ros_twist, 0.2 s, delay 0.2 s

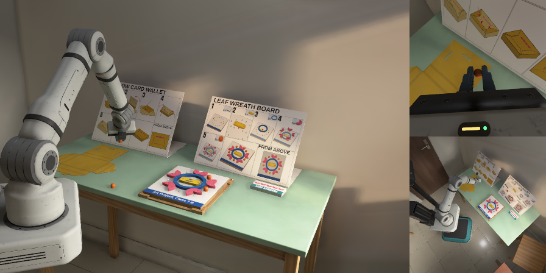R 361 615 859, 2 69 -72, 100 -3 0, 16. Camera 175 -1041 1488, 31 89 -35, 95 -31 4

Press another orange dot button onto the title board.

twist: {linear: {x: 0.148, y: -0.192, z: 0.000}, angular: {x: -0.02, y: -0.01, z: -0.38}}
gripper: {position: 0.009}
